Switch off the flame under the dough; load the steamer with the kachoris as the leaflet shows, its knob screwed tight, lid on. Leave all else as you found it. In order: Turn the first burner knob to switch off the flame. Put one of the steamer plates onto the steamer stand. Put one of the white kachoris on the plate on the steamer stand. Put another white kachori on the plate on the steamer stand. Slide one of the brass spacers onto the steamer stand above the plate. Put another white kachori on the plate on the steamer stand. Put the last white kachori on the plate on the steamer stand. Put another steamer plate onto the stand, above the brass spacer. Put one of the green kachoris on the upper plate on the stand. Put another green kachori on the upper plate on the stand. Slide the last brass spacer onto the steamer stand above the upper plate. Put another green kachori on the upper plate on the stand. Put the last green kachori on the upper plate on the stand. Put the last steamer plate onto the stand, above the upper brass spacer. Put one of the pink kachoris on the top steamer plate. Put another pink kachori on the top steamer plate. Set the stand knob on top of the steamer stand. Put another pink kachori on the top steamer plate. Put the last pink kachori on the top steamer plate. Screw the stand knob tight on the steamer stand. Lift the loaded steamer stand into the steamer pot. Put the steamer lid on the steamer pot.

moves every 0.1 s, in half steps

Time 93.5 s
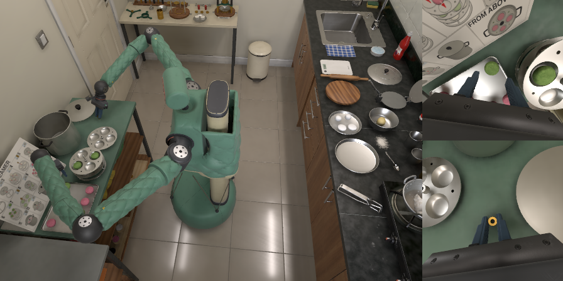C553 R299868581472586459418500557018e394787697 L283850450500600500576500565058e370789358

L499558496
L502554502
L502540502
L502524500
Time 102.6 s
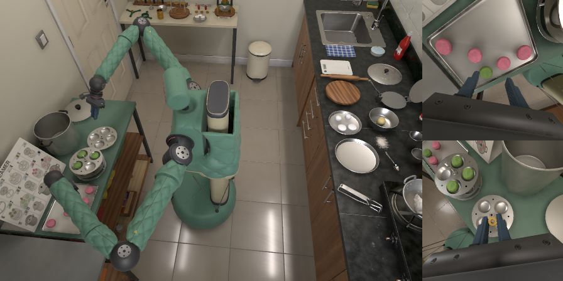C553 R315827544471587459418500557017e385759679 L314845414500600500575500566058e409802335

L521536443
L510556473498502500500
L504562490498502500500
L502558498
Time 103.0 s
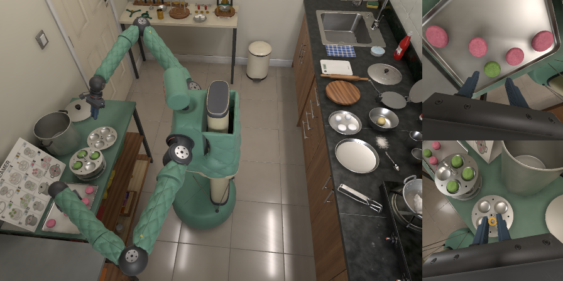C553 R315827544472587459418500557017e385759679 L316856408500600500576500565058e416808332

L502542502
L502526502
L502510502
hold
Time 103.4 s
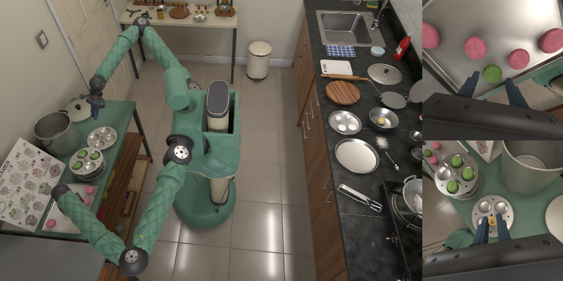C553 R315827544472587459418500557017e385759679 L316863408500600500576500565058e417809332

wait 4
L501494504
hold
hold
hold
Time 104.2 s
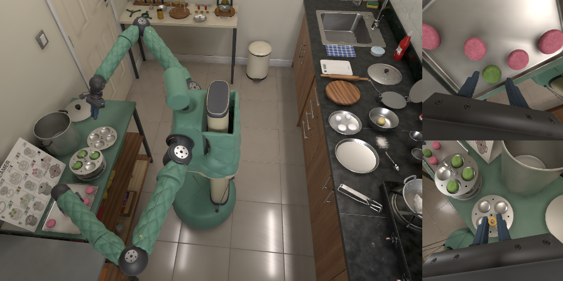C553 R315827544472587459418500557017e385759679 L316863408500600500576500565058e416809332

L500512502500500500497
L498526502
L498526502
L500518502500500502497
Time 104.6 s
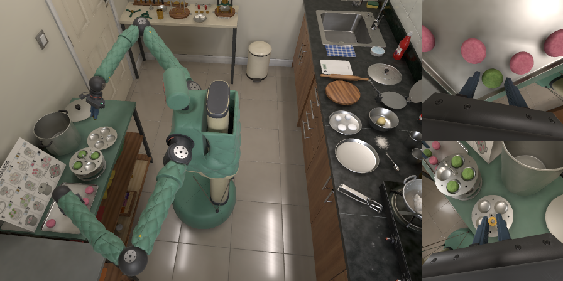C553 R315827544472587459418500557017e385759679 L315868408500600500576500565052e416810332

L502510502
L504504501500500500497
hold
L502496502500500500497
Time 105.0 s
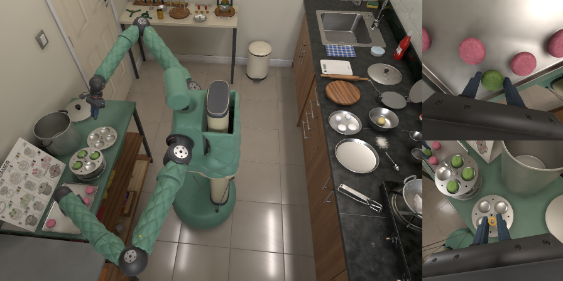C553 R315827544472587459418500557017e385759679 L315870408500600500576500565046e416810332

hold
hold
hold
L502496500500500500497
L502496500500500500496
